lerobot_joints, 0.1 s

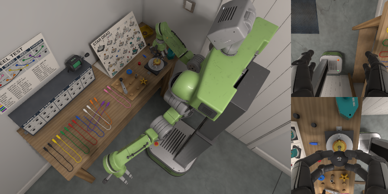R joints 3 -20 67 67 117 152 -66, 464 -216 124, 0 1 -100, -100 0 0, 24, tips 19 -20 130, 18 19 130, -18 20 130, -18 -21 130. L joints 80 -25 79 62 114 156 -146, 151 566 152, 1 -1 -100, 100 0 1, 126, tips 18 74 147, 18 -74 147, -18 -74 147, -18 74 147. Torso joints 763. Base. Camera -26 639 1309, 26 -39 -88, -79 -62 4
{"right_j1.pos": 3.3, "right_j2.pos": -20.1, "right_j3.pos": 67.0, "right_j4.pos": 67.4, "right_j5.pos": 117.5, "right_j6.pos": 151.6, "right_j7.pos": -66.3, "right_grip.pos": 19, "right_thumb_x.pos": 18.6, "right_thumb_y.pos": -20.4, "right_thumb_z.pos": 129.9, "right_index_x.pos": 18.4, "right_index_y.pos": 19.5, "right_index_z.pos": 129.8, "right_middle_x.pos": -18.4, "right_middle_y.pos": 19.5, "right_middle_z.pos": 129.7, "right_ring_x.pos": -18.4, "right_ring_y.pos": -20.7, "right_ring_z.pos": 129.6, "left_j1.pos": 79.7, "left_j2.pos": -25.2, "left_j3.pos": 78.6, "left_j4.pos": 62.2, "left_j5.pos": 113.8, "left_j6.pos": 155.8, "left_j7.pos": -146.1, "left_grip.pos": 100, "left_thumb_x.pos": 18.4, "left_thumb_y.pos": 74.0, "left_thumb_z.pos": 146.6, "left_index_x.pos": 18.4, "left_index_y.pos": -74.1, "left_index_z.pos": 146.5, "left_middle_x.pos": -18.4, "left_middle_y.pos": -74.1, "left_middle_z.pos": 146.5, "left_ring_x.pos": -18.4, "left_ring_y.pos": 74.1, "left_ring_z.pos": 146.5, "t1.pos": 762.7, "forward.pos": 0.0, "left.pos": 0.0, "turn_left.pos": 0.0}

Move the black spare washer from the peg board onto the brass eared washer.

{"right_j1.pos": 3.5, "right_j2.pos": -19.4, "right_j3.pos": 64.1, "right_j4.pos": 68.9, "right_j5.pos": 119.1, "right_j6.pos": 149.3, "right_j7.pos": -64.7, "right_grip.pos": 18, "right_thumb_x.pos": 18.6, "right_thumb_y.pos": -20.4, "right_thumb_z.pos": 130.3, "right_index_x.pos": 18.4, "right_index_y.pos": 17.3, "right_index_z.pos": 128.7, "right_middle_x.pos": -18.4, "right_middle_y.pos": 16.9, "right_middle_z.pos": 128.6, "right_ring_x.pos": -18.4, "right_ring_y.pos": -17.5, "right_ring_z.pos": 128.5, "left_j1.pos": 79.7, "left_j2.pos": -25.2, "left_j3.pos": 78.5, "left_j4.pos": 62.2, "left_j5.pos": 113.8, "left_j6.pos": 155.8, "left_j7.pos": -146.1, "left_grip.pos": 100, "left_thumb_x.pos": 18.4, "left_thumb_y.pos": 74.0, "left_thumb_z.pos": 146.6, "left_index_x.pos": 18.4, "left_index_y.pos": -74.1, "left_index_z.pos": 146.5, "left_middle_x.pos": -18.4, "left_middle_y.pos": -74.1, "left_middle_z.pos": 146.5, "left_ring_x.pos": -18.4, "left_ring_y.pos": 74.1, "left_ring_z.pos": 146.5, "t1.pos": 762.7, "forward.pos": 0.0, "left.pos": 0.0, "turn_left.pos": 0.0}
